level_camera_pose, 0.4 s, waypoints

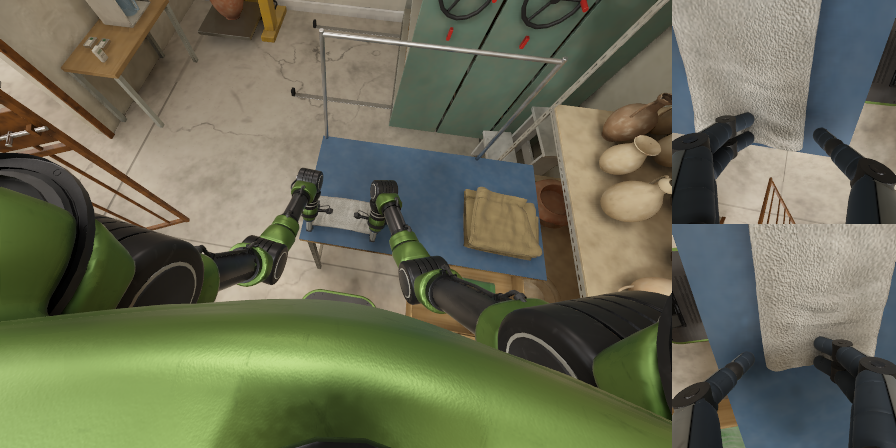R 150 964 347, 2 99 10, 17 -10 98, 65, tips 0 -42 146, 12 40 146, -12 40 146. L -95 965 390, 1 99 11, -16 11 -98, 64, tips 0 41 145, 12 -40 147, -12 -40 146. Base. Camera 1800, 0 94 35, 100 0 0
R537741337502599510517490598065t500500500i500500500m500500500 L476741348501599511484511402064t500500500i500500500m500500500 B500500500

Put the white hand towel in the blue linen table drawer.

R538746337501600507517493598065 L476746348501600506484506402065
